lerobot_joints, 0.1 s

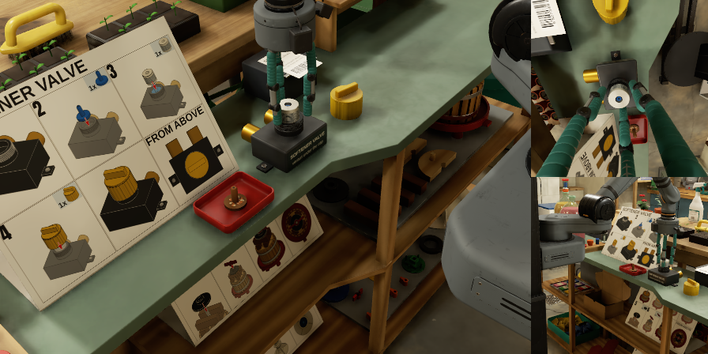R joints 37 -40 44 96 -12 46 -135, 584 -74 96, 0 0 -100, -81 -58 0, 53. Torso joints 749. Base. Camera -39 615 712, 55 -54 -64, -74 -67 -6
{"j1.pos": 37.2, "j2.pos": -40.1, "j3.pos": 44.1, "j4.pos": 96.4, "j5.pos": -11.8, "j6.pos": 46.0, "j7.pos": -134.6, "grip.pos": 41, "t1.pos": 749.4, "forward.pos": 0.0, "left.pos": 0.0, "turn_left.pos": 0.0}

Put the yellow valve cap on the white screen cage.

{"j1.pos": 37.0, "j2.pos": -39.8, "j3.pos": 42.1, "j4.pos": 96.4, "j5.pos": -12.5, "j6.pos": 48.3, "j7.pos": -135.3, "grip.pos": 41, "t1.pos": 749.5, "forward.pos": 0.0, "left.pos": -0.1, "turn_left.pos": 0.0}
